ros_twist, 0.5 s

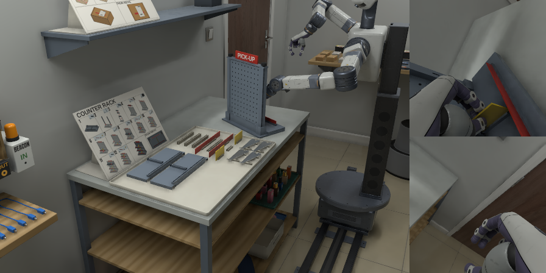R 417 33 296, 0 0 -100, 100 -7 0, 32, tips 15 23 124, 23 71 125, 6 70 125, -10 40 66, -21 39 60. L 504 510 68, 22 21 -95, -87 48 -9, 0, tips 14 -40 124, 23 -52 126, 6 -53 125, -10 -43 56, -21 -40 52. Base. Camera -138 2373 791, 41 -82 -40, -90 -44 -2

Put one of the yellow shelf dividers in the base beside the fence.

right_twist: {linear: {x: 0.000, y: 0.000, z: 0.000}, angular: {x: 0.00, y: 0.00, z: 0.00}}
right_gripper: {position: 0.032}
right_thumb: {thumb_x: 0.000, thumb_y: 0.000, thumb_z: 0.000}
right_index: {index_x: 0.000, index_y: 0.000, index_z: 0.000}
right_middle: {middle_x: 0.000, middle_y: 0.000, middle_z: 0.000}
right_ring: {ring_x: 0.000, ring_y: 0.000, ring_z: 0.000}
right_little: {little_x: 0.000, little_y: 0.000, little_z: 0.000}
left_twist: {linear: {x: 0.001, y: 0.002, z: -0.015}, angular: {x: -0.05, y: 0.03, z: 0.00}}
left_gripper: {position: 0.000}
left_thumb: {thumb_x: 0.000, thumb_y: 0.000, thumb_z: 0.000}
left_index: {index_x: 0.000, index_y: 0.000, index_z: 0.000}
left_middle: {middle_x: 0.000, middle_y: 0.000, middle_z: 0.000}
left_ring: {ring_x: 0.000, ring_y: 0.000, ring_z: 0.000}
left_little: {little_x: 0.000, little_y: 0.000, little_z: 0.000}
cmd_vel: {linear: {x: 0.000, y: 0.000}, angular: {z: 0.000}}
